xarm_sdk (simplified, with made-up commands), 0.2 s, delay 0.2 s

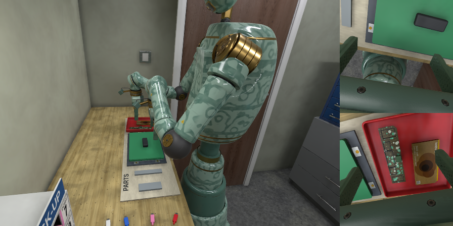R 424 -188 103, 0 1 -100, 23 -97 0, 110. L 286 70 146, 1 0 -100, 23 -97 0, 110. Base. Camera 215 784 549, 1 -92 -40, -100 -3 6
right.set_servo_cartesian([424.0, -187.7, 103.4, -179.7, -0.1, 13.6])
right.set_gripper_position(848)
left.set_servo_cartesian([286.3, 69.7, 145.5, 179.8, -0.7, 13.4])
left.set_gripper_position(850)
base.move(0.0, 0.0, 0.0)

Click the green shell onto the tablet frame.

right.set_servo_cartesian([424.1, -187.9, 103.0, -179.7, -0.1, 13.6])
left.set_servo_cartesian([285.9, 71.0, 146.1, 180.2, -0.2, 13.4])
base.move(0.1, -0.1, 0.0)
